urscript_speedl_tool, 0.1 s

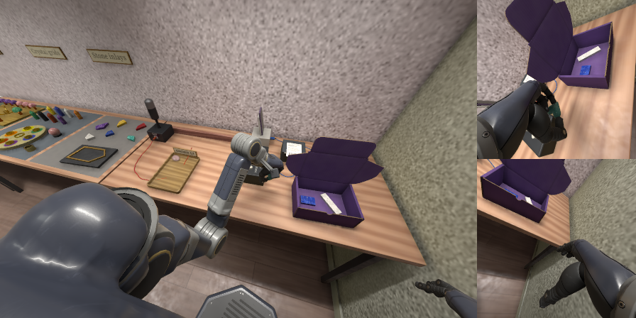R 424 496 9, 0 100 0, 50 0 87, 96, tips 15 -12 123, 21 106 124, 4 106 125, -13 107 122, -28 104 102. L 125 498 398, 0 100 0, -85 -1 -53, 18, tips 17 -23 106, 18 -66 108, 6 -45 65, -10 -42 58, -22 -41 53. Base. Head 30 44. Camera 627, 0 70 72, 100 0 0

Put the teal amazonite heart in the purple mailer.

speedl(in_tool([0.000, 0.000, 0.000, 0.00, 0.00, 0.00]), a=5) # right
rq_move(0) # right
set_thumb([0.000, 0.000, 0.000]) # right
set_index([0.000, 0.000, 0.000]) # right
set_middle([0.000, 0.000, 0.000]) # right
set_ring([0.000, 0.000, 0.000]) # right
set_little([0.000, 0.000, 0.000]) # right
speedl(in_tool([0.191, -0.161, 0.006, 0.01, 0.00, 0.61]), a=5) # left
rq_move(220) # left
set_thumb([0.000, 0.000, 0.000]) # left
set_index([0.000, 0.000, 0.000]) # left
set_middle([0.000, 0.000, 0.000]) # left
set_ring([0.000, 0.000, 0.000]) # left
set_little([0.000, 0.000, 0.000]) # left
set_base([0.000, 0.000, 0.00])
set_head([0.00, 0.00])
